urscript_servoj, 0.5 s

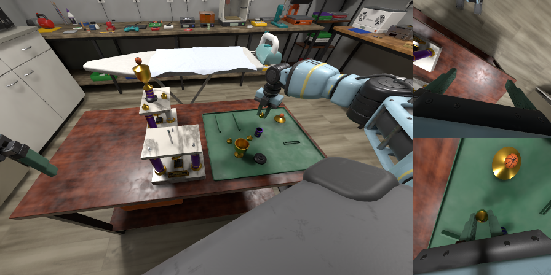R joints 115 59 -94 64 91 -79 -106, 577 -527 57, 0 -1 -100, -93 -36 0, 25. L joints 128 54 -79 110 -81 103 -122, 477 265 246, 0 0 -100, 0 100 0, 110. Torso joints 335. Base. Head -26 49. Camera 207 -34 512, 59 -28 -76, -44 -90 0
servoj([2.0108, 1.0258, -1.6482, 1.1120, 1.5836, -1.3817, -1.8497]) # right
rq_move(197) # right
servoj([2.2409, 0.9357, -1.3843, 1.9276, -1.4073, 1.8059, -2.1240]) # left
rq_move(0) # left
set_torso([0.335])
set_base([0.000, 0.000, 0.0000])
set_head([-0.4515, 0.8591])

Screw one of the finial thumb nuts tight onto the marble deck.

servoj([2.0918, 1.0213, -1.6061, 1.4851, 1.5567, -1.5051, -1.8267]) # right
rq_move(210) # right
